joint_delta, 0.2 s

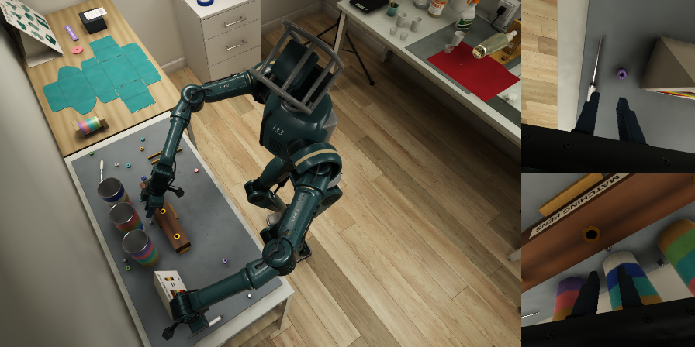R joints 95 -1 -113 59 -99 53 -110, 633 54 91, 49 12 -87, -2 99 13, 26. L joints 91 51 -106 49 -77 85 11, 533 483 76, -10 -4 -99, 24 -97 2, 26. Torso joints 360. Base. Camera 408 753 1287, -17 -51 -84, -95 32 -1

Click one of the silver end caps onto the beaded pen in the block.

R467462494427506481352500 L472476503414508499450500
